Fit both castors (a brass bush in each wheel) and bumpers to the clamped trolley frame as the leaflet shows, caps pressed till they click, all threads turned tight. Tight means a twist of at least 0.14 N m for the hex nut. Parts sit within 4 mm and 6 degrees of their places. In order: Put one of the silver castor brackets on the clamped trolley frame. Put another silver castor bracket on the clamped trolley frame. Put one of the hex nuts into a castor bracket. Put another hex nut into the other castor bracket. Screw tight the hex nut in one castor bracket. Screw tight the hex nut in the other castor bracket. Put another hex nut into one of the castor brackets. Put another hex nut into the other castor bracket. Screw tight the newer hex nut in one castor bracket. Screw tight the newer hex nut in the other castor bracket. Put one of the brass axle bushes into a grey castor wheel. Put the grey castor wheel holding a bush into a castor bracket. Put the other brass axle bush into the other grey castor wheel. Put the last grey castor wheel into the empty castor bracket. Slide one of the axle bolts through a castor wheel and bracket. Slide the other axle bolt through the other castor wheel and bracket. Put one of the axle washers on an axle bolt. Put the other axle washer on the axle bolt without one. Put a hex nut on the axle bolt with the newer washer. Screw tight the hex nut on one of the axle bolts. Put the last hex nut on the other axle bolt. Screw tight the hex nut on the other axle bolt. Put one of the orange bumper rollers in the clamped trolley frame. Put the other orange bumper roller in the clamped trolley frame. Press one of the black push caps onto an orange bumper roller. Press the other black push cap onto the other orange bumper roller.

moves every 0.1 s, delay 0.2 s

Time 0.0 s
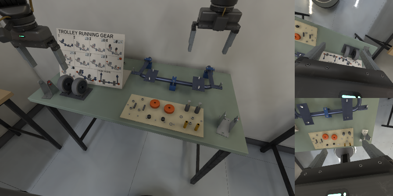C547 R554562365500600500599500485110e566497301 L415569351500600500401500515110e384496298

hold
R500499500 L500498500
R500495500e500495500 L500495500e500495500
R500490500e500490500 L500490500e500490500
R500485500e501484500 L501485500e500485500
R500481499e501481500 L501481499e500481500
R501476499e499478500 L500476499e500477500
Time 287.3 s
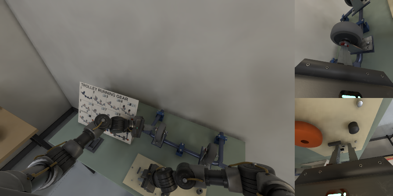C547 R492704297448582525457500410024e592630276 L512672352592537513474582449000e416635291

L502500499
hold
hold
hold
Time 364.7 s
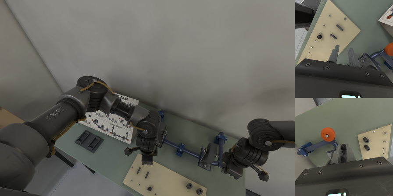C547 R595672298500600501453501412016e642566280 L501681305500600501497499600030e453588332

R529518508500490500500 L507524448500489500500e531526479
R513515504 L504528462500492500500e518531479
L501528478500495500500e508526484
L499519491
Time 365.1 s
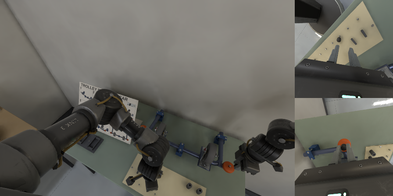C547 R608678302499600501466500406016e646568273 L503690285500600501483499599030e464597325

hold
L501500500
hold
hold
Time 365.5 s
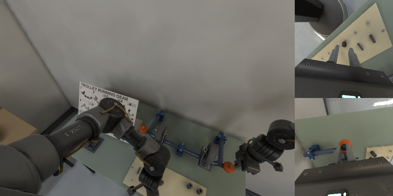C547 R609677302499600501466501406016e647568272 L504695283500600500481500598030e465601322

hold
R491503502 L498506500
R485506504 L498513501
R485508504 L498520501
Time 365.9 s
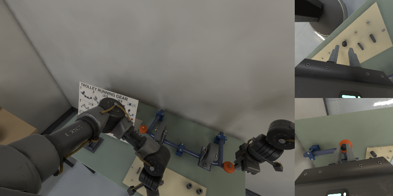C547 R608678302499600501466501406016e646569273 L504695283500600500481500598030e465601322

R491507502 L498521501
R496506500 L499518500
R499505500500499500500 L500512500
R501505500 L500506500
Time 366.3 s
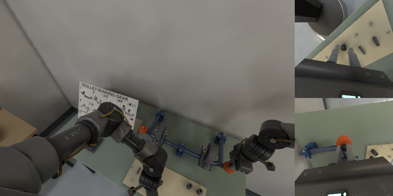C547 R604680303499600501466501406016e644571276 L503703283500600500481500598030e463606320

R500504500
R499504500
L500500500
hold
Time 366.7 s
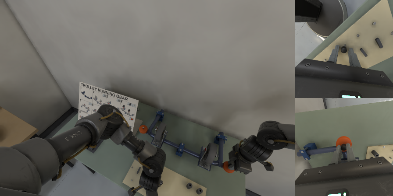C547 R604682303500600501467501406016e643572277 L503705283500600500481500598030e462607319

L500500500500500499470
hold
L499500500
hold
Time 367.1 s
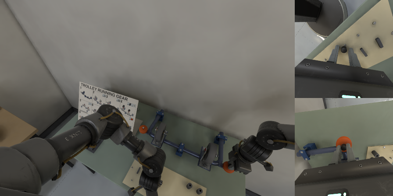C547 R604682303500600501467501406016e643572277 L503705283500600500481500598026e462607320

hold
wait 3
R499501500 L500495500
R499502500 L500487501
R499503500 L499473509500502500500
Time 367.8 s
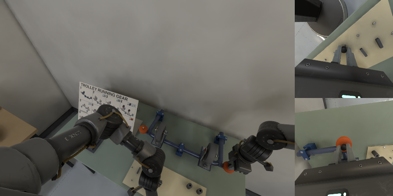C547 R604682303500600501467501406016e643572277 L503705283500600500481500598016e462607320

R499504500 L499461520499505500500e499467520
R499506500 L498459534499508501500
R499507500 L497465544500510501500
L496472551500511500500
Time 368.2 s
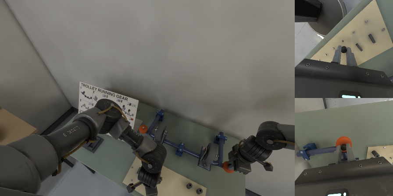C547 R604683304500600501467501406016e643573277 L503693288501600500486500599016e461596327

L497475554500511500500
L497478556500511500500e481466516
L497480556500510500500e484468513
R498504500 L497482557500511500500e485470511
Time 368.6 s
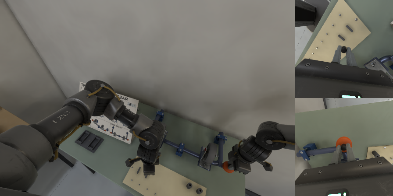C547 R604683304500600501467501406016e643573277 L502682308500600500500500600016e454583334

R498502500 L497484557500511500500
R498501500 L496485558500511500500
R498499500 L496488558500511499500
R498498500 L496493558501511499500
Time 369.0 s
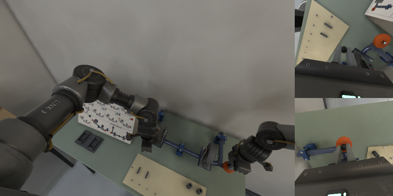C547 R604683303500600501467501406016e643573277 L500675329500600500515500599016e449573337

L496500555501511500500
R498497500 L497510543501509500500e513501498
L498517526501506500500
L498515511
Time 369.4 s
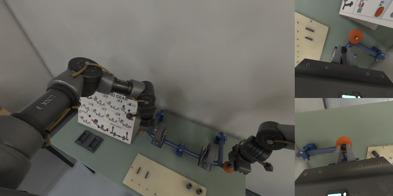C547 R604683303500600500467500406016e642573277 L499673351501600499529500596016e451570337

hold
hold
R498497500500500500500
hold
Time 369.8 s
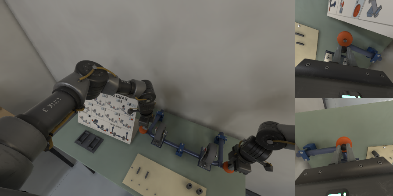C547 R604683303500600501467500406016e642573277 L499678356501600500533500594016e452572336

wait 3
L499500499
hold
hold
R498497500500500500513 L491503502
L485506504499500500500
L485508505
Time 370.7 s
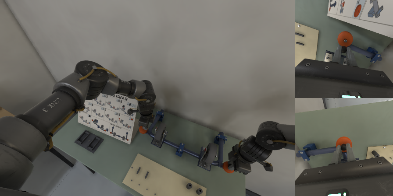C547 R604683303500600500467500406016e642573277 L499678356501600500533500594016e452572336

R499496500 L491507503
R500494499 L496506501
R501487499 L499505500
R501470500 L501504500
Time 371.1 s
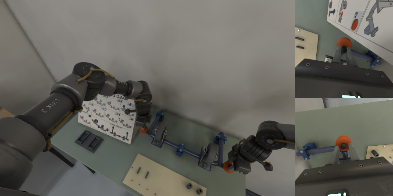C547 R604682303500600500467500406029e643572277 L495681357501600499533501594016e450574337

R501453501 L501505500
R500441501
R500441501e507464493 L500505500
R500455501e505469496
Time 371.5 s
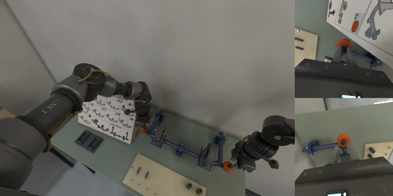C547 R604668304499600501467501406029e646562275 L494681358500600500533500595016e450575337

R500471500
R500487498
R500494499
hold
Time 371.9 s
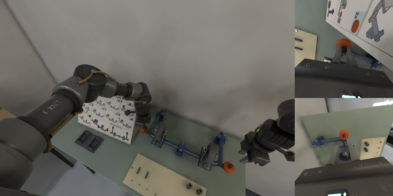C547 R604652303499600501467501406029e648553272 L494682358501600499533500594016e450575336

hold
L499502499
L499503499
L499504499
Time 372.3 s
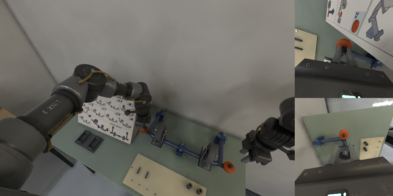C547 R604652303500600500467500406029e647553272 L494682358501600499533500594016e450576336

L499505499
L499506499
L499507499
hold
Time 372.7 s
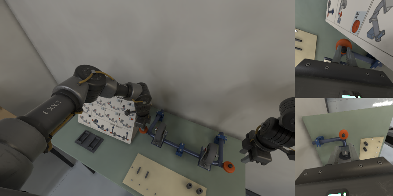C547 R604652303500600500467500406029e647553273 L494683358501600500533500595016e450576336

hold
L498507498
hold
L498505498
L498503498
L498501498
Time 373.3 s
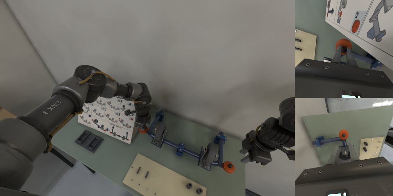C547 R604652303500600500467500406029e647553273 L494683358501600500533500594016e450576337

L498500498
L498499498
L498498498
hold
